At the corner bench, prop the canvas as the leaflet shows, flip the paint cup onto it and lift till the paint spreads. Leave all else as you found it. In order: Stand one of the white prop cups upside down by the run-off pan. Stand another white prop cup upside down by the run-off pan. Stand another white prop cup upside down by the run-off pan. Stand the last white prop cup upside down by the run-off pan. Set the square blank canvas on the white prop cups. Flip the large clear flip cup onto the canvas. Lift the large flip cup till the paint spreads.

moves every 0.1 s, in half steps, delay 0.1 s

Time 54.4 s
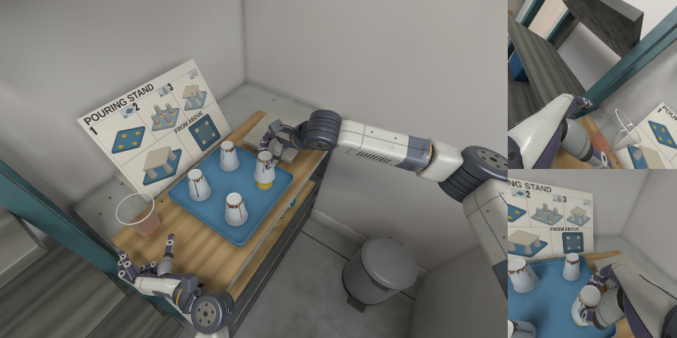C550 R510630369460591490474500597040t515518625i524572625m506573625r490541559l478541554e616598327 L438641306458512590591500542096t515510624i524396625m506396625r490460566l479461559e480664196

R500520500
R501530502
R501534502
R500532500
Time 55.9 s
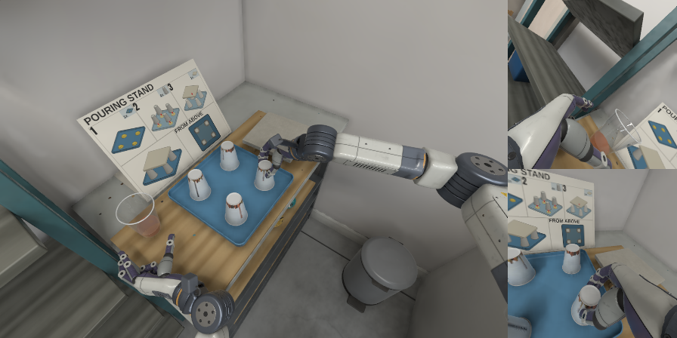C550 R511640369460591490474500597043t516516625i524573626m506574625r490541559l478541554e617602326 L438641306458512590591500542096t515510624i524396625m506396625r490460566l479461559e480664196

Rt500492500i500511500r500499504
Rt500496500i500507500r500499505l500500502
Rr500499505l500500502
Rr500500502
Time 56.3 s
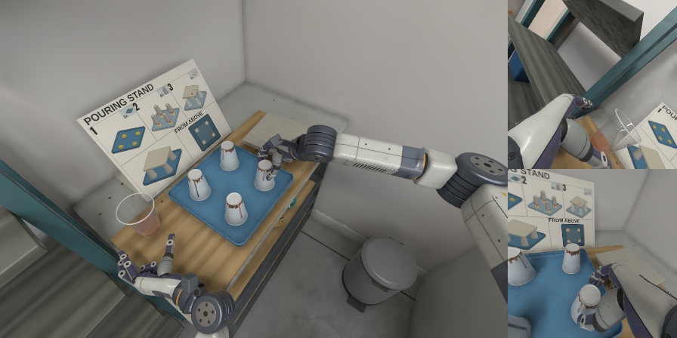C550 R511640369460591490474500597061t515509625i524585626m506584625r490540563l478540555e617602326 L438641306458512590591500542096t515510624i524396625m506396625r490460566l479461559e480664196

Rr500500502l500500502
R500486500503498501500
R500462500507496503500l500500502
R508438505516492506500e521476499
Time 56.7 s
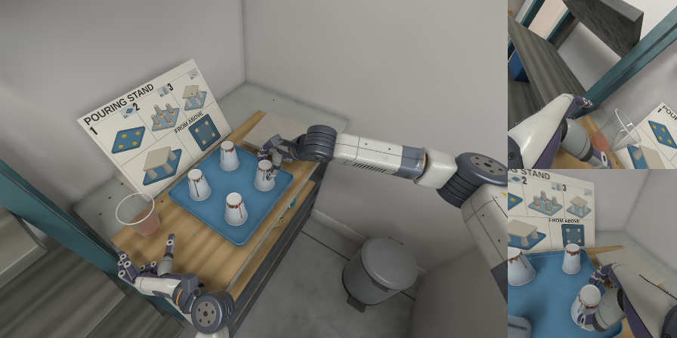C550 R511638369460591490474499596060t515509625i524585626m506584625r490540566l478540558e617601326 L438641306458512590591500542096t515510624i524396625m506396625r490460566l479461559e480664196

R523422514529488508500l501499502
R541432526538484511500
R557462540542482513500
R568490549545480514500
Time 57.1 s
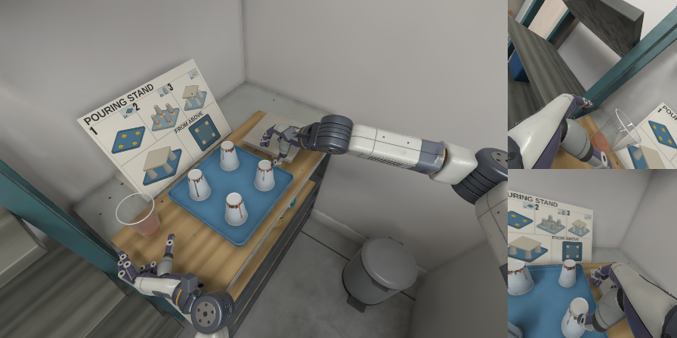C550 R516625373455589506466477591060t516509625i524585626m506584625r490540566l479539560e628598324 L437641306458512590591500542096t515510624i524396625m506396625r490460566l479461559e480664196

R571502551546480516500
R571506551546480516500
R573506550546482516500
R568504549542484513500
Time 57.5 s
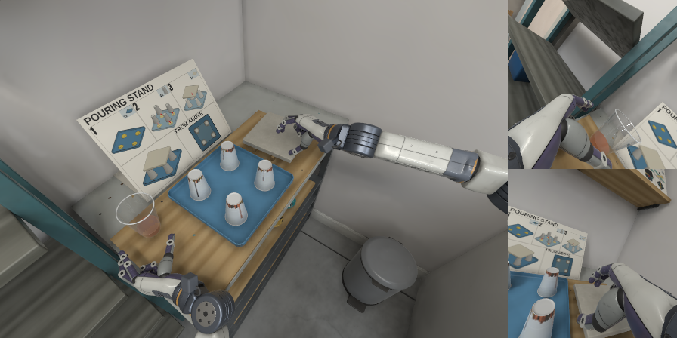C550 R530624385444579526458446573060t516509625i524585626m506585625r490540566l479539560e642599316 L438641306458512590591500542096t515510624i524396625m506396625r490460566l479461559e480664196

R557506540536484512500
R546504534531484511500
R547506536530486509500
R557506544535484510500
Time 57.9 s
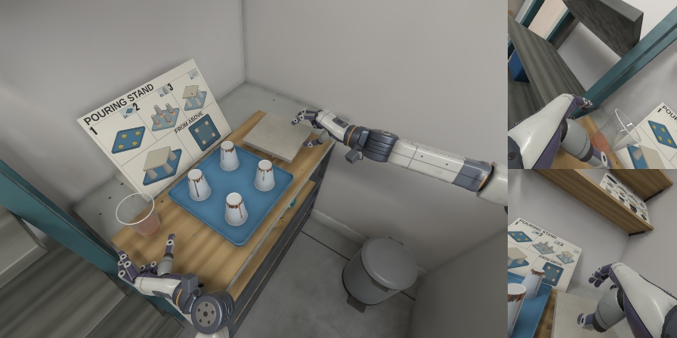C550 R541624393435566537456427552060t516509625i524585626m506585625r490540566l479539560e647606311 L438641306458512590591500542096t515510624i524396625m506396625r490460566l479461559e480664196

R564508547538484511500
R555508541534488512500e484560489
R535504528523492509500e482542495
R516502514512496504500
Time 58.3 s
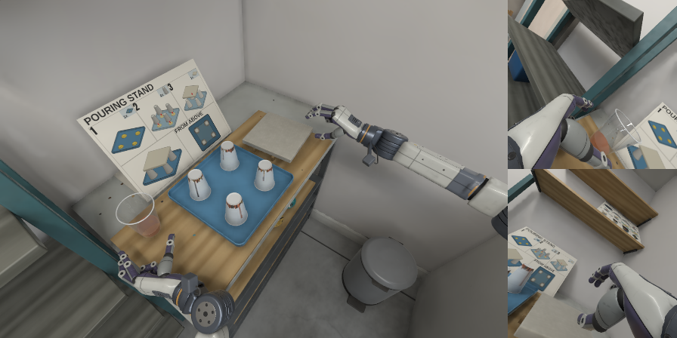C550 R552625402426551545458414529060t516509625i524585626m506585625r490540566l479539560e645617309 L438641306458512590591500542096t515510624i524396625m506396625r490460566l479461559e480664196

R505498504
hold
hold
R497514502t499502500i500497500m500496500
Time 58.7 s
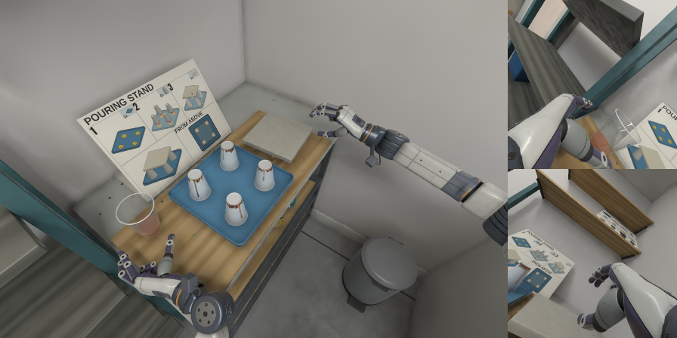C550 R553625403425549545458413525060t516509625i524585626m506585625r490540566l479539560e644618309 L438641306458512590591500542096t515510624i524396625m506396625r490460566l479461559e480664196

R496530505t499511500i500489500m500488500
R494550506i500489500m500488500
R495560508500498500500t500510500i500489500m500493500
R493568507t500504500m500495500
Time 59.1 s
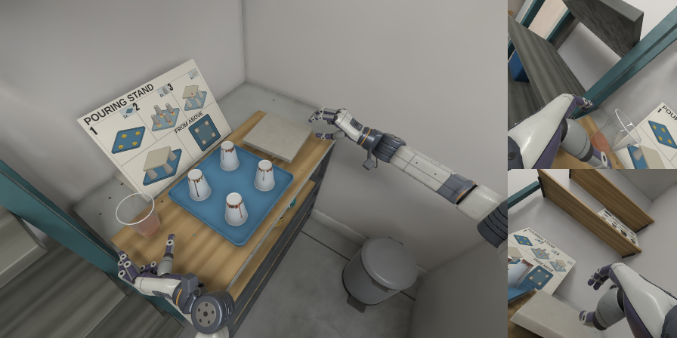C550 R553632403425549545458413525041t515518625i524574626m506573625r490540566l479539560e641623309 L438641306458512590591500542096t515510624i524396625m506396625r490460566l479461559e480664197

R492568510t500504500
R490568511t500502499i500498499
R490562511t501506499i499497499m500496499r500500498l500500498
R482552512t500501500i499500500m500499500r499500500l500499500
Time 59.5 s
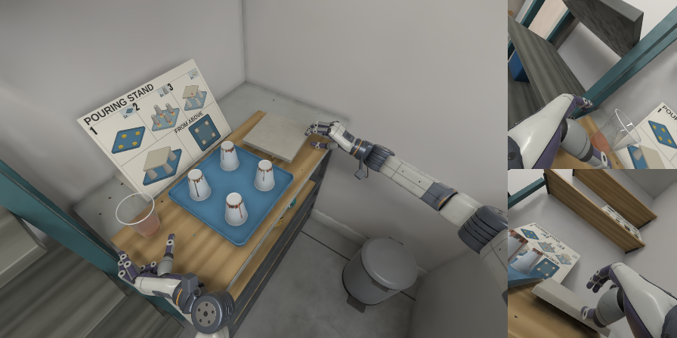C550 R551646405425549545458413525032t515523624i524569625m506570625r490540566l479539560e633629310 L438641306458512590591500543096t515510624i524396625m506396625r490460566l479461559e480664197

R475536516i500501500m500501500r500500501
R467520519m500502500r500500501l500500501
R467510519m500501500
R467504519
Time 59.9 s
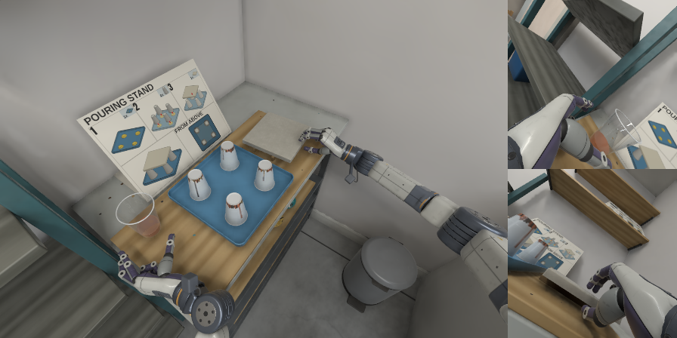C550 R546653409425549545458413525031t515524625i524569625m506570625r490540566l479539560e624632312 L438641306458512590590500543096t515510624i524396625m506396625r490460566l479461559e480664197

R471500518
R476498515
R483500511
R492500505
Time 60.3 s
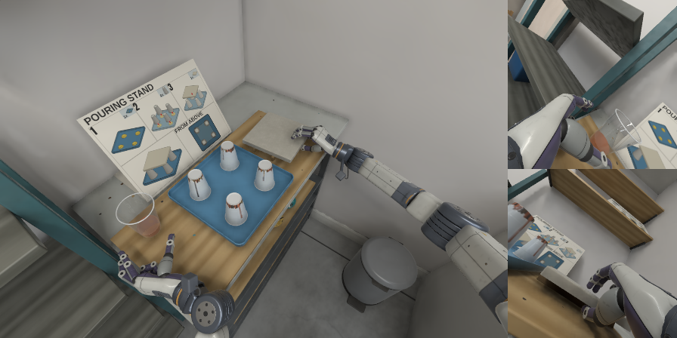C550 R540653412425549545458413525031t515523625i524570625m506570625r490540566l479539560e617631315 L438641306458512590590500543096t515510624i524396625m506396625r490460566l479461559e480664197

hold
hold
Rt500502499i500496500m500495500
hold
Rt500501500m500495500
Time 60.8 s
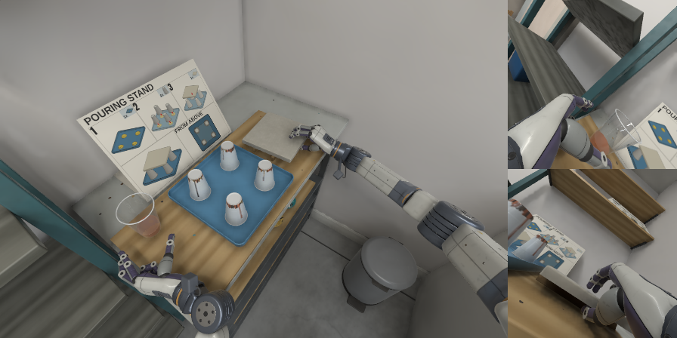C550 R539653412425549545458413525029t515524624i524568625m506568625r490540566l479539560e617631315 L438641306458512590591500542096t515510624i524396625m506396625r490460566l479461559e480664197

R500500500t500499500i500496500m500495500
Rm500495500
Ri500496500m500495500
Ri500496500m500500499
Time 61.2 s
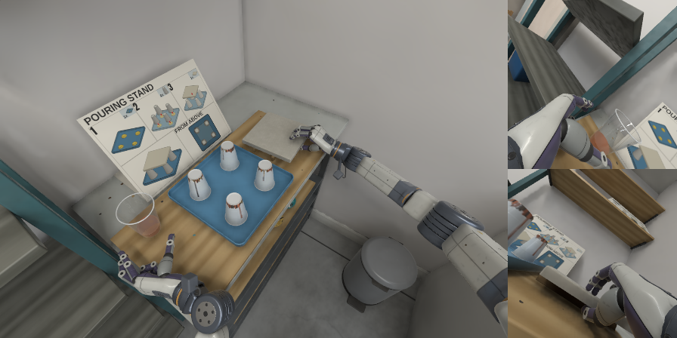C550 R539653413425549545458413525025t515522624i524563625m506562626r490540566l479539560e617631315 L438641306458512590591500542096t515510624i524396625m506396625r490460566l479461559e480664197

Ri500496500m500501499
Ri500501500m500498499
Rt501511498i499497498m500493498r500500499l500500499
Rt502521495i498492497m499489496r500500497l501500497
Rt502526493i498488496m499487495
R500502500498500501500t502522493m499485493r500500497l501501497
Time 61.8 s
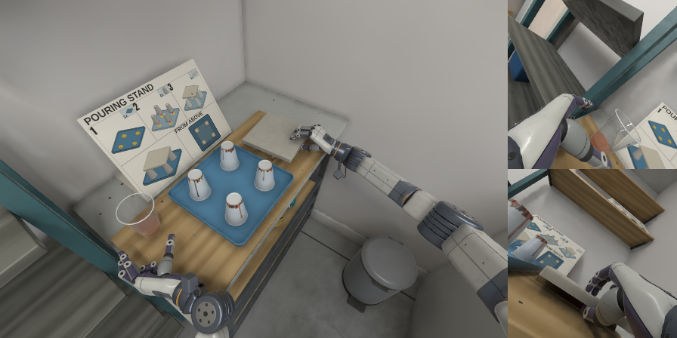C550 R539652412425548545459412525019t515528623i523561625m506562625r490540564l479539558e617631315 L438641306458512590591500542096t515510624i524396625m506396625r490460566l479461559e480664197

R498496501500500504500t502518495i498487496m499484493r500500497l501500497
R499486503505500508500t502516495m499483492r500500497l500500498
R499468503509500513500r500500497l500500498
R499452503512500518500
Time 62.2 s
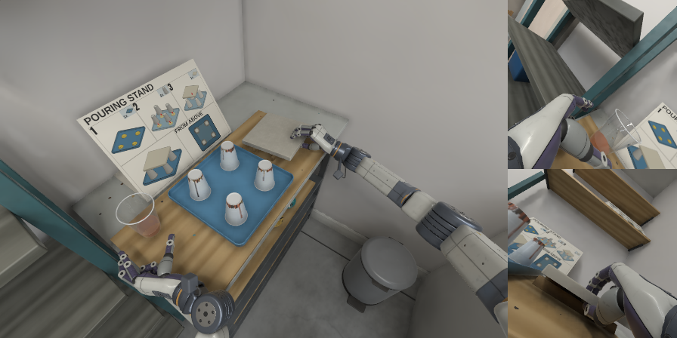C550 R539650413422543546463410522014t515530623i523559625m506559625r490540561l479539555e615633315 L438641306458512590591500542096t515510624i524396625m506396625r490460566l479461559e480664196

R498436501512500523500t502521493i499489496m499487495r500501497l500501498
R500424500514500525500
R503414498514500525500
R504408495514500522500t501521493r500501498l500501498
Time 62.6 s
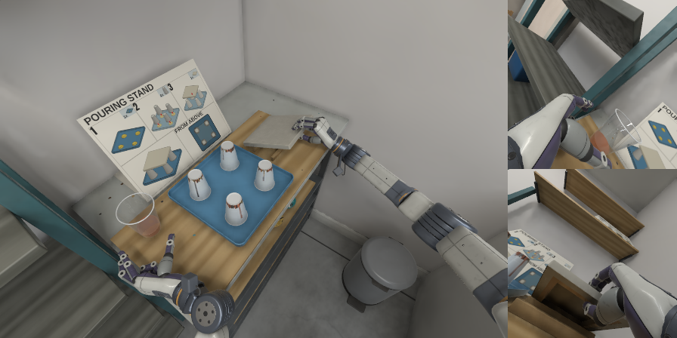C550 R539636413417526549478404514011t515530623i523557624m506557625r490541558l479540553e614633315 L438641306458512590591500542096t515510624i524396625m506396625r490460566l479461559e480664197

R497408485514500522500
R487414473513500520500
R470438450508502516500m499487493r499502499
R455464431507504510500
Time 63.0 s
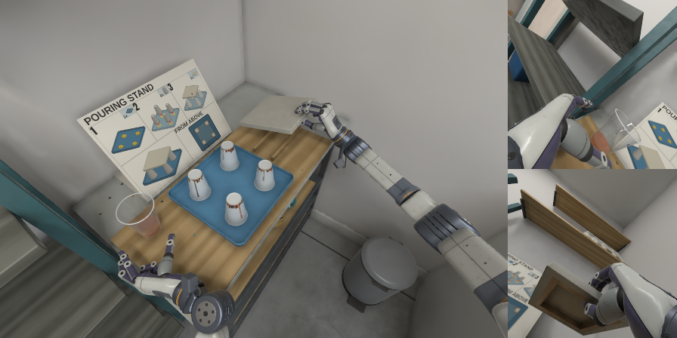C550 R538618409415510551491401505011t515531623i523557624m506557625r490541556l478541551e617635313 L438641306458512590591500542096t515510624i524396625m506396625r490460566l479461559e480664196

R446486416
R445494414502502503500
R444502413501502502500
R444502413501502502500
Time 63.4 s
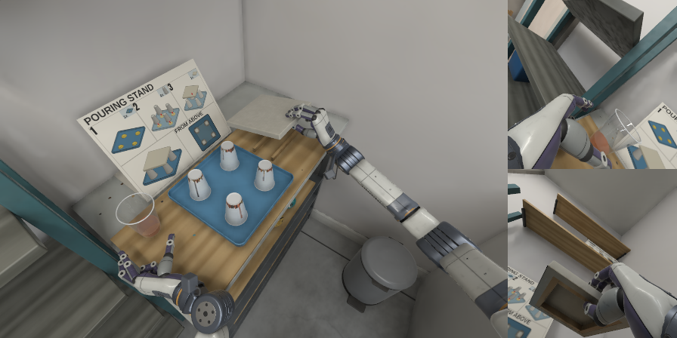C550 R527615393416507553495400504011t515530623i523557624m505557625r490543556l478541551e618646303 L438641306458512590591500542096t515510624i524396625m506396625r490460566l479461559e480664196

R441502412501502502500
R441502412501502502500t500520493
R445502414501504502500
R444502413
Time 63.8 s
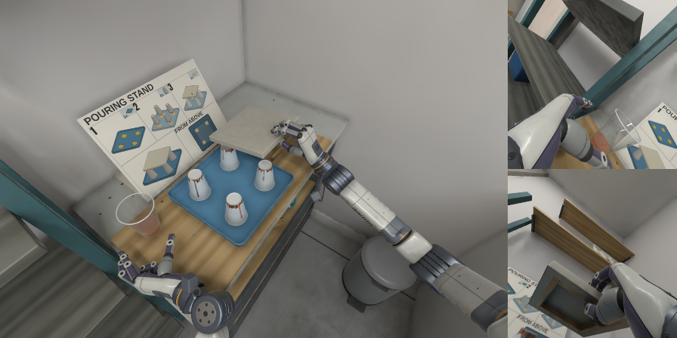C550 R515615375417506555495400504011t514530623i523557624m505557625r490543556l478541551e612656293 L437641306458512590591500542096t515510624i524396625m506396625r490460566l479461559e480664197

R444502413502502503500
R444502417
R454502432501502502500
R467500450
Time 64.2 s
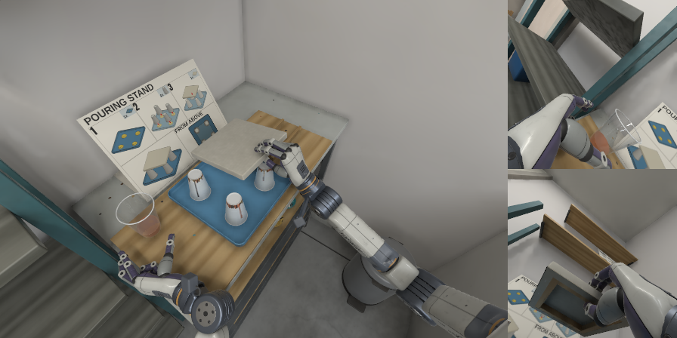C550 R504616358418505557496400503011t514530623i523557624m505557625r490543556l478541551e603664281 L437641306458512590591500543096t515510624i524396625m506396625r490460566l479461559e480664197

R482500471
hold
hold
hold
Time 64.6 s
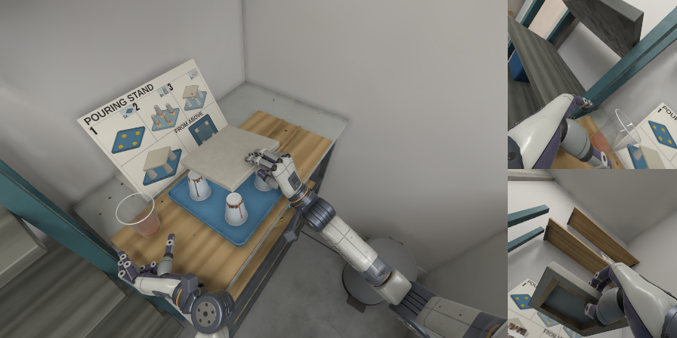C550 R500616353418505557496400503011t514530623i523557624m505557625r490543556l478541551e601666279 L438641306458512590591500542096t515510624i524396625m506396625r490460566l479461559e480664197

hold
Li499500500m500499500r500501505l500501501
Rt501520494m501486492 Lt500501500i498499500m499499500r499499524l501502514
Lt500502500i497499500m498498500r496474550l499490538
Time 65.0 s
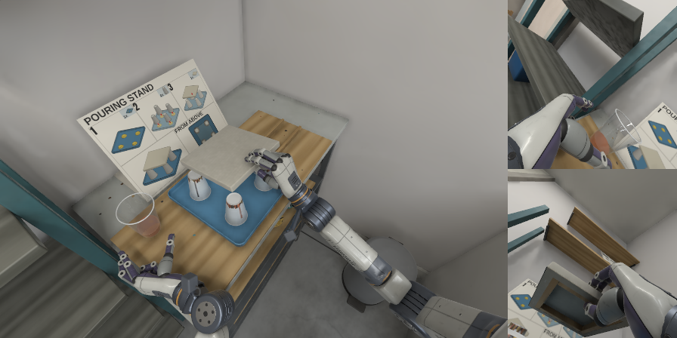C550 R500616353418505557496400503011t514530623i523557624m505557625r490543556l478541551e601666279 L438641306458512590591500542096t515510624i523396625m506396625r490461569l479462560e480664197

Lr497442550l494458547
Lr498441530l491438529
Rt502522493i499493497m496488493 Li500499500r500457506l494449506
Lr501482498l499475494
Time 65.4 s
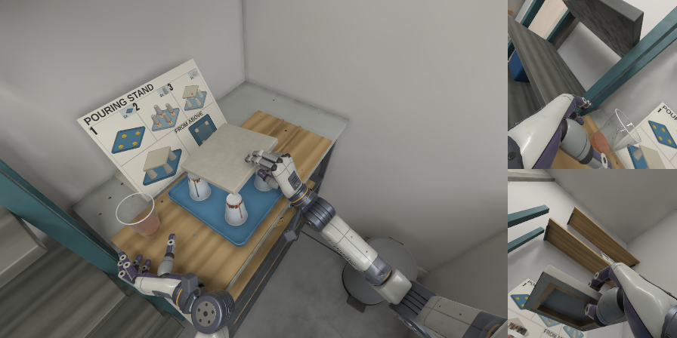C550 R500616353418505557496400503011t513529624i523555624m509556625r490543556l478541551e601666279 L438641306458512590591500542096t515512623i521395624m504394625r487406624l472414609e480664196

Lr500491498l501491496
Rm498486492
hold
Ll500497499
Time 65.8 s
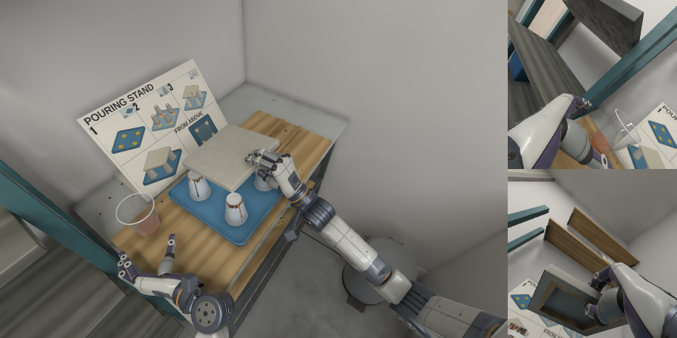C550 R500616353418505557496400503012t513530623i524556624m506556625r490543556l478541551e601666279 L438641306458512590591500542096t515512623i521396625m504394625r487393621l472398603e480664196

hold
hold
hold
hold
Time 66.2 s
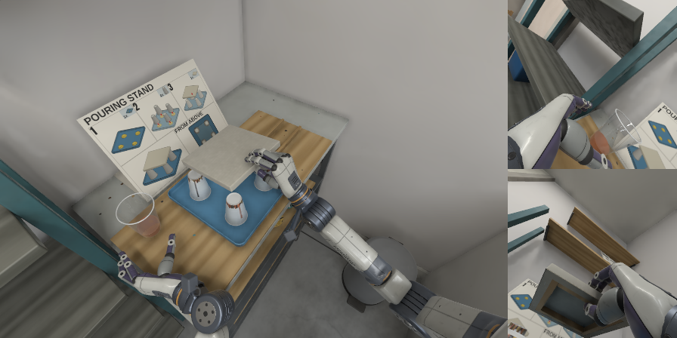C550 R500616353418505557496400503012t513530623i524557624m505556625r490543556l478541551e601666279 L438641306458512590591500542096t515512623i521396625m504394625r487393621l473397603e480664197

hold
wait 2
Rt504521493i498491497
hold
hold
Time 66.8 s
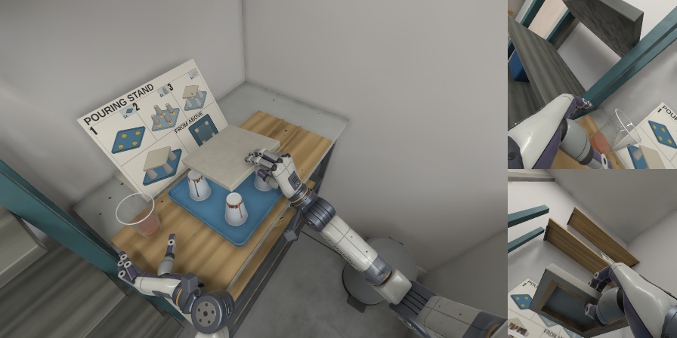C550 R500616353418505557496400503012t513530623i523557624m505556625r490543556l478541551e601666279 L438641306458512590591500542096t515512623i521396625m504394625r487393621l473397603e480664197

hold
hold
hold
hold
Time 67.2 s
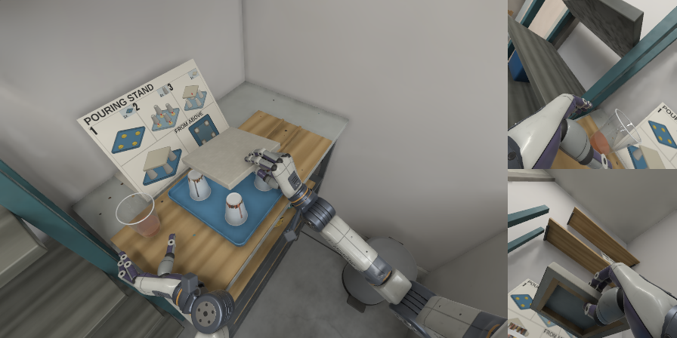C550 R500616353418505557496400503012t514530624i523557625m505556625r490543556l478541551e601666279 L438641306458512590591500542096t515512623i521396625m504394625r487393621l473397603e480664197

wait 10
R498508501501496502500 L495502508t500494502i500503501m500503500r500504500l500503502
R498520501501492502500 L491506515i500505501m500505500r500506500
R498534504500488500500t501521493i498490496 L486508526r500506500
R496540505500484500500 L482512531i500499500m500499500
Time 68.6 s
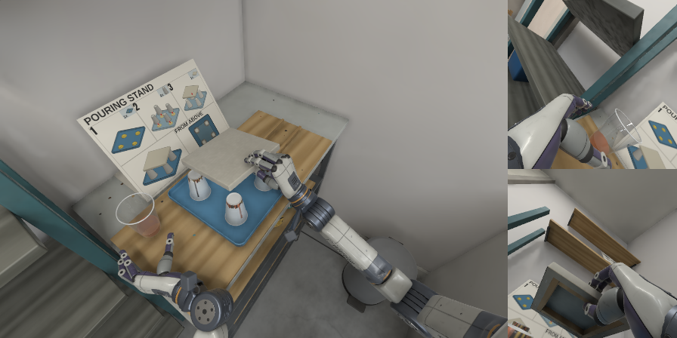C550 R500618353416504554496400503012t514530624i523557625m505556625r490543556l478541551e603665281 L436642308458512590591500543093t515507624i521401626m504398625r487398621l473400605e480663199

R499538503 L480510535t500494501i500497499m500499500
R502532499500494500500 L480508535t500499500m500502500e490484528
R502528496 L482506531t500499500i500496499m500502500e489484526
R502524496 L485502529t500498500i500497499m500502500
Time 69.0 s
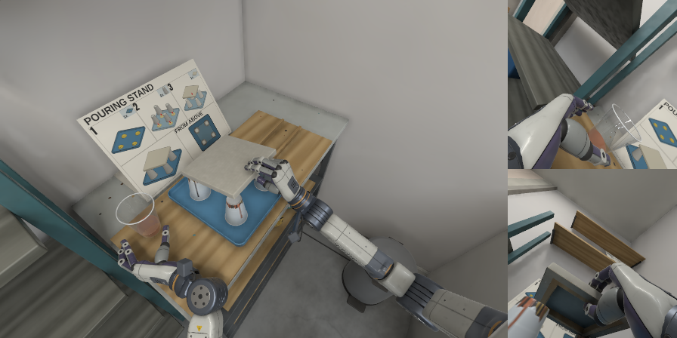C550 R500626354413505548496400503011t513530623i523557624m505556625r490543556l478541551e606664282 L432644315458512590590500543088t515503625i521403627m504399625r487400621l473400605e478660204

R503526498 L488502529t500502500m500502500
R503524498 L488500529t500499500i500498499m500501500
R502524499 L487500528t500496500i500500501m500502500
R501522497 L487500528t500501500i500499500m499500500
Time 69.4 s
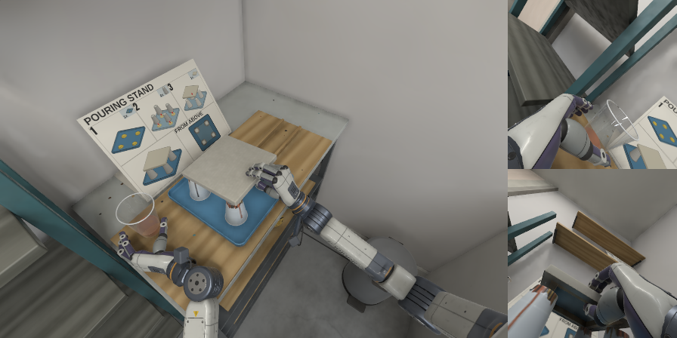C550 R500631353412505548496400502011t513529624i522556624m505555624r490543556l478541551e606664281 L429644321458512590591500543089t515504625i521399626m504400625r487400621l473400605e478658210

R502518499t503523492i499493497 L488500522t500498501i500504501m500502500
R502514499 L491500515t500504499i500501500m499500500
L495500508t500502499m501500500
Li500498499m500499500
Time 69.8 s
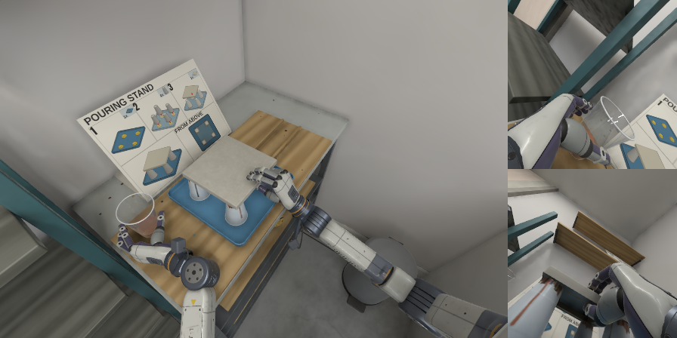C550 R501633353412504548497400502011t513529624i522556624m505555624r490543556l478541551e606665280 L427644325458512590591500543087t515503625i521401626m504401625r487400621l473400605e478656213

L501500502i500500499
hold
hold
R500500500500500500500
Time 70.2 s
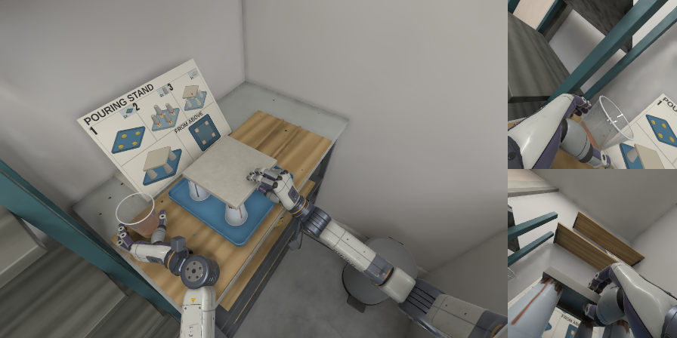C550 R501634353412504548497400502011t513529624i522555624m505555624r490543556l478541551e606665280 L427644325458512590591500543090t515505624i521401625m504401625r487400621l473400605e478656213

hold
hold
hold
R500500500
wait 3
Rt502517495i500495499m500492496 Lt500495500i500506500m500505500r500506500l500504502
R501504502t501505499i500499500m500497499
R501506502499500498500t500499500i500501500m500501500 Li500506500m500505500r500506500l500504502
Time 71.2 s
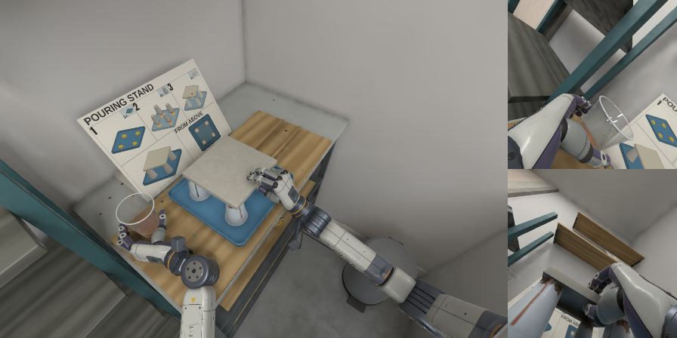C550 R501633353412504548497400502012t513528624i523556624m505556624r490543556l478541551e606665280 L427644325458512590591500543082t515502625i521406625m504404625r487404621l473403606e478656213

Rt500496500i500503500m500503500 Lt500496500i500506500m500505500r500506500l500504502
Rt500494500i500505500m500506500 Lt500496500i500506500m500505500r500506500l500504502
Rt501492500i500512500m500514500r500499502l501498503 Lt500496500i500506500m500505500r500506500l500504502
Rt502496500i500514500m501515500r500498506l500498505 Lt500496500i500501500m500505500r500506500l500504501
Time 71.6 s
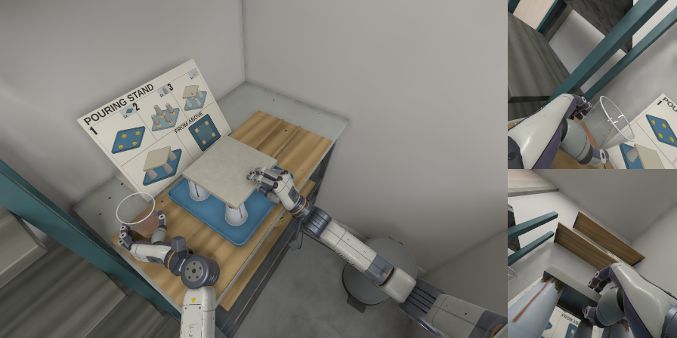C550 R501634353412505548496400502025t513523624i523563625m505563624r490543556l478541551e607665280 L427644325458512590590500543072t515498624i521411625m504410625r487411621l473408608e478656213

Ri501509501m501509501r500498505l500499504 Lt500501500m500505500r500506500l500505501
Ri501503501m501502501r500498504l500499505 Lm500505500r500505500l500506500
Rt500501501r500498503 Lm500501500r500505500l500506500
Rr500499503l501500504 Lt500495501i500504501r500501500l500502500
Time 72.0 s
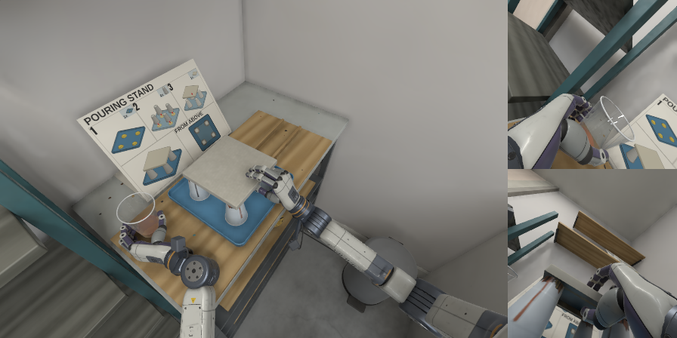C550 R501634353412505548496400502035t515521624i524572625m506572625r490540562l478539557e607665280 L427644325458512590590500543071t515499624i521411625m504414625r487418621l473416609e478656213

Rt500501500l501500502 Lt500489500i500506500m500501499
Rr500500502 Lt500486500i500507500m500502499r500501500
Rr500500502 Lm500503500
Li500508500m500504500l500501500
Rr500501501
Lr500502500
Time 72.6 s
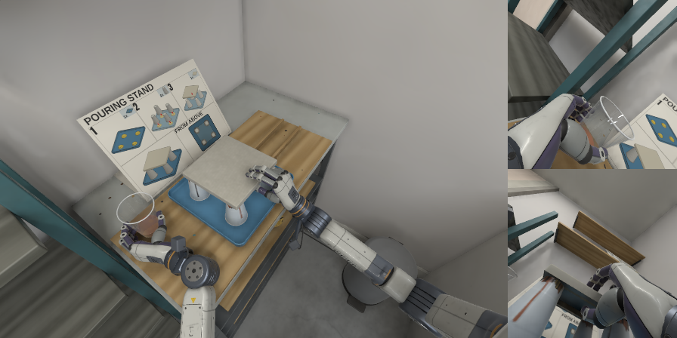C550 R501634353412505548496400502034t515522624i524571626m506572625r490540566l479539559e607665280 L427644325458512590591500543066t515495625i521413625m504415625r487418621l472417609e478656213

hold
R503500498
R513500491
R525500484 Lt501488500i500508500m500503500r500502500l500501500
R541502471
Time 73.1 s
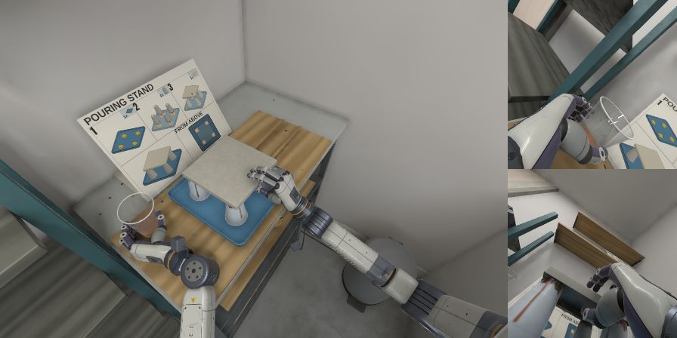C550 R503634351413505548496400502034t515522624i524571626m506572625r490540566l479539559e609665278 L427644325458512590591500542065t515495625i521413625m504415625r487419621l472417609e478656213

R555498464
R568492465498500497500
R576480474495500492500
R582460502488502482500
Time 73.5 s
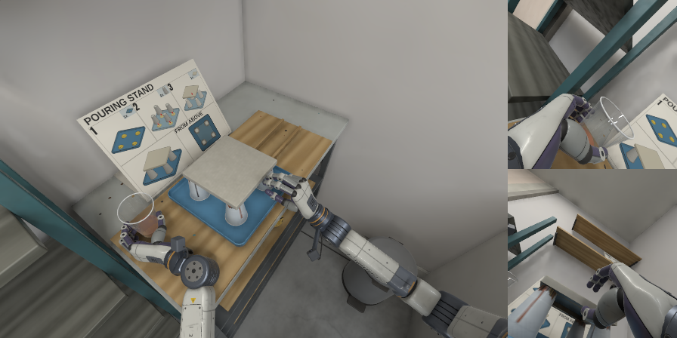C550 R516633345413508548493400504034t515522624i524571626m506572625r490540566l479539559e623664272 L427644325458512590591500542065t515495625i521414625m504416625r487419621l472418609e478656213

R584440527484502472500
R582430542483502466500
R577430545481502467500
R560442537484502472500
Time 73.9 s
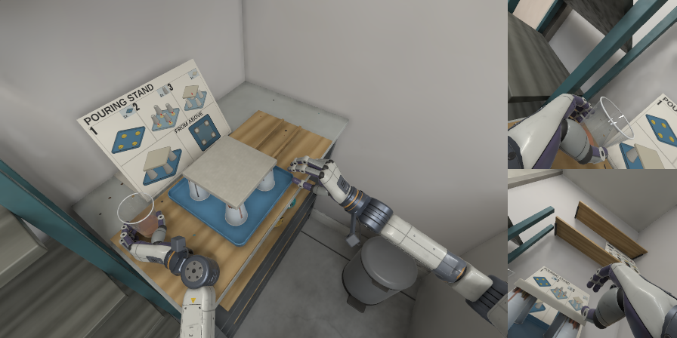C550 R533621352418532547472405516034t515522624i524571626m506572625r490540566l479539559e646646282 L427644325458512590591500542065t515495625i521414625m504416625r487419621l472418609e478656213

R542456528490500480500
R520478513495500489500
R506492506
hold
